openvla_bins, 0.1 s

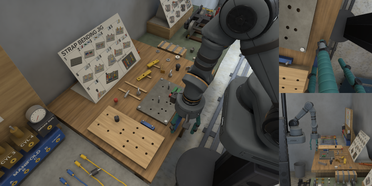R 186 145 775, 2 64 77, 90 -35 27, 82. Base. Camera 741, -2 -63 -77

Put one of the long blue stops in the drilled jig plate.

125 118 130 128 128 128 143 128 128 128
